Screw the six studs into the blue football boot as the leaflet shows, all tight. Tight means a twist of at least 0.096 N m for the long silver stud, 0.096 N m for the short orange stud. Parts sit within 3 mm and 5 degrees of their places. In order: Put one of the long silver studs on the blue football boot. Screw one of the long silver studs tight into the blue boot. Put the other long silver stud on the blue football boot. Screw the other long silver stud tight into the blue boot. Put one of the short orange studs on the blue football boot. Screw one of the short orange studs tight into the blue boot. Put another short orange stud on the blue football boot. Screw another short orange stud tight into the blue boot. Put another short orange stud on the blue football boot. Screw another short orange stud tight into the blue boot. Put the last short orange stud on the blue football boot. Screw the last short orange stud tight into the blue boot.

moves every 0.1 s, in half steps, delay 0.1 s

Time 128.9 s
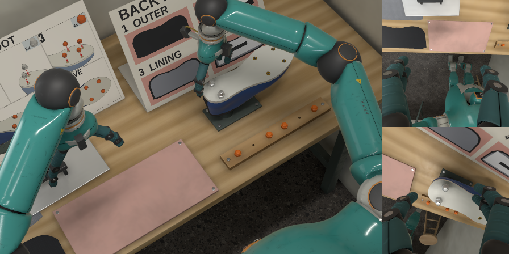C558 R503802477500600500546500589100t500440645i512557647m488557647e571763453 L440758396500600500586500551126t500575645i512426647m488426647e415734334

R500500500499436502500t500506500i500488498m500488497
R500502500500436500500t500508500i500488494m500488493
R499498502500436500500t500508500i500487487m500487485
R498498499500434500500t500509498i500488486m500488487
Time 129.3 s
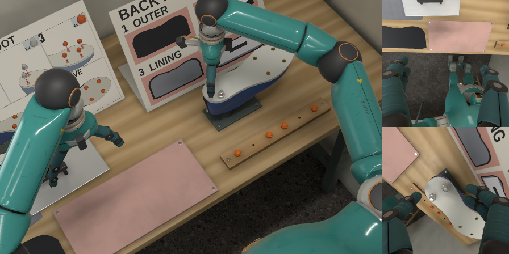C558 R503803477500600500507500600080t500447645i512544645m488543645e572762453 L440758396500600500586500551126t500575645i512426647m488426647e415734334

R500500500500434500500t500509494i500490491m500490492
R500502500500434500500t500509490i500490496m500490497
R499500502500436500500t500511487i500490499m500489499e503492499
R500500500502436501500t500511490i500494500m500495500
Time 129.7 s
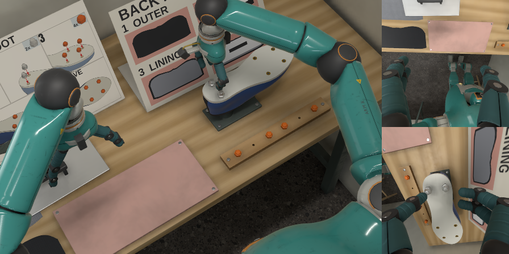C558 R503803477500600500453500588050t500460640i512528631m488527631e571763453 L440758396500600500586500551126t500575645i512426647m488426647e415734334

R500498500502434501500t500509494i500495500m500495500
R500500500500436500500t500506498i500496500
R500500500498436499500t500505500
R500502500500434500500t500506500
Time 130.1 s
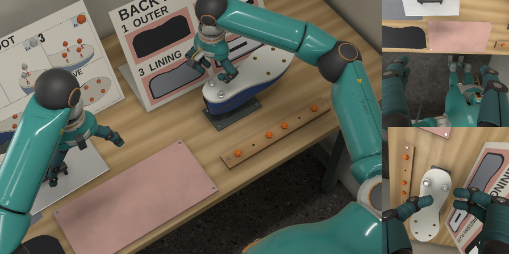C558 R503802477500600500420500560032t500471629i512521631m488520631e572762453 L440757395500600500586500551126t500575645i512426647m488426647e415734334

R500500500500434500500t500504500
R500500500500436500500t500504499i500498499m500498499
R499500502500436500500t500501500i500499500m500499500
R500500500500434500500t500502499i500498499m500498499
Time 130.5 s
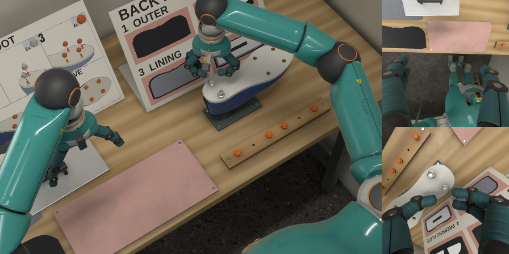C558 R503802477500600500401500516024t500477630i512518631m488519630e571763453 L440758396500600500586500551126t500575645i512426647m488426647e415734334

R500500500500434500500t500502500i500501500m500501500e503494499
R500500500502434501500
R500498500502436501500m500501501
R500502500500438500500
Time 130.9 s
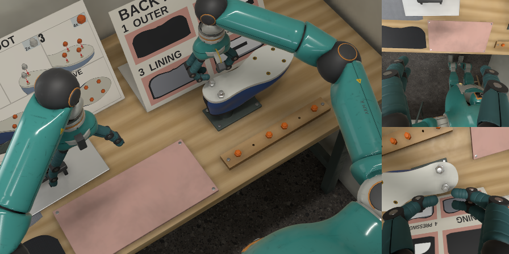C558 R503802477500600500408500461021t500480629i512518630m488518630e571762453 L440757396500600500586500551126t500575645i512426647m488426647e415734334

R499500502500440500500
R499500502500444500500t500501500
R500504500500454500500
R501510498500466500500
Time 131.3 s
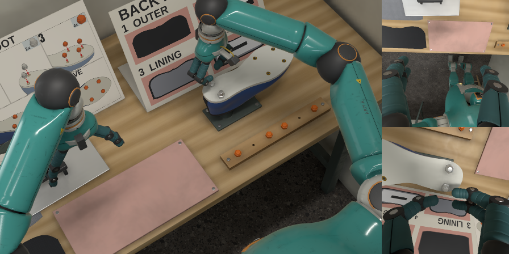C558 R503802477500600500434500425021t500480629i512518630m488518631e571763453 L440758396500600500586500551126t500575645i512426647m488426647e415734334

R500520500500476500500
R500526500500486500500
R500530500500494500500
R500530500
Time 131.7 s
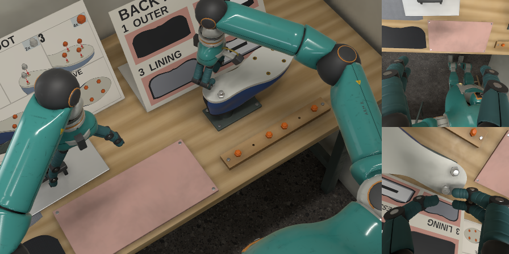C558 R503806477500600500450500413020t500481629i512518630m488518631e572765453 L440758396500600500586500551126t500575645i512426647m488426647e415734334

R500526500e501506503
R500520500
R500512500
R500508500
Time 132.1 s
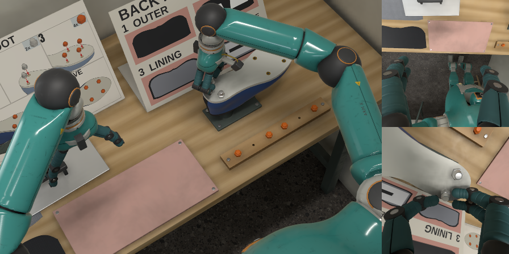C558 R503812477500600500451500413020t500481629i512518630m488518631e573767454 L440758396500600500586500551126t500575645i512426647m488426647e415734334

hold
hold
hold
Rt500505500i500495500m500495500
R502500501500502500500
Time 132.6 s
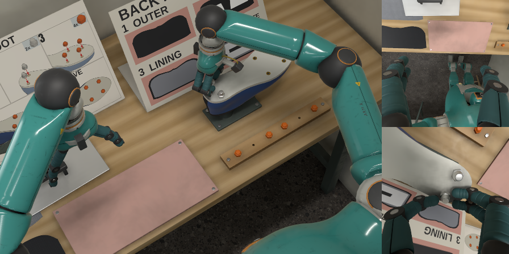C558 R503813477500600500451500413020t500481629i512518630m488518631e573768454 L440758396500600500586500551126t500575645i512426647m488426647e415734334

Ri500495500m500495500
Rt500503500i500495500m500495500
R500500500500502500500t500503500i500495500m500495500
Rt500501500i500495500m500495500
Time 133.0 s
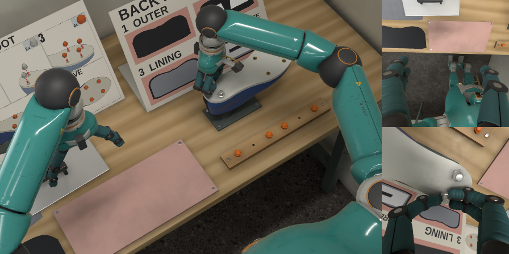C558 R503813477500600500450500414008t500486629i512512631m488512631e573768454 L440758396500600500586500551126t500575645i512426647m488426647e415734334

R500500500500502500500t500498500i500495500m500499499
R500500500500504500500i500494500m500500499
R501500503500508500500t500501499i500499499m500498499
R501502503500516500500t500506497i500496497m500494498
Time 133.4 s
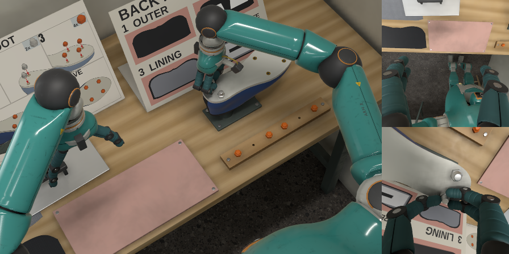C558 R503813477500600500448500415008t500485630i512509632m488511631e573768454 L440758395500600500586500551126t500575645i512426647m488426647e415734334

R501502503500532500500t500511494i500493494m500491495
R501500503500546500500t500513492i500490493m500488493
R501500503500552500500
R501500503500552500500i500489493m500487493
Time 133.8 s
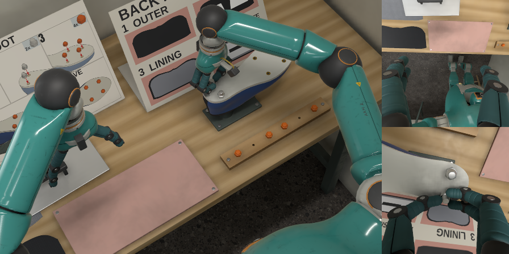C558 R503813477500600500427500431006t500486629i512509631m488511631e573768454 L440758395500600500586500551126t500575645i512426647m488426647e415734334

R501500503500554500500
R499500502500556500500e500494500
R499500502500556500500
R501500503500554500500
